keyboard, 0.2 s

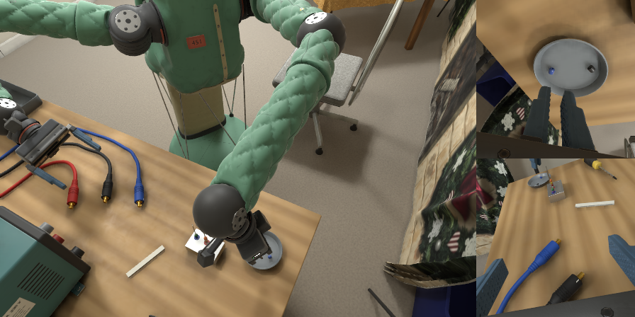R -408 574 436, 82 42 -40, -47 8 -88, 110. L 29 634 253, 36 93 9, -40 7 91, 13. Camera 704, -3 79 61, 100 4 0

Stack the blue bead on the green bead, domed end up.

L> d10 f13 s4 i5 e2 l5
